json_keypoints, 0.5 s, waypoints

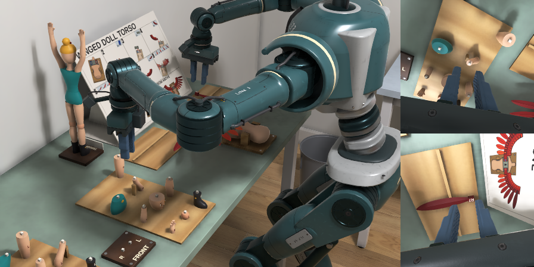R 512 -168 73, 5 0 -100, 100 5 6, 26. L 396 399 139, 0 0 -100, 21 -98 0, 22. Base. Camera -351 1396 909, 41 -76 -50, -88 -48 1
{"right": {"points": [505.0, -168.2, 192.9, 488.5, -169.2, 71.8, 534.6, -166.7, 74.4]}, "left": {"points": [395.6, 399.4, 258.9, 400.3, 378.7, 138.9, 391.4, 419.5, 138.8]}, "base": [0.0, 0.0, 0.000]}

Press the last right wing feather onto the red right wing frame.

{"right": {"points": [513.6, -169.7, 161.6, 498.3, -169.9, 40.3, 544.4, -169.3, 43.3]}, "left": {"points": [395.3, 399.7, 259.0, 400.2, 378.7, 139.2, 391.4, 419.5, 138.9]}}
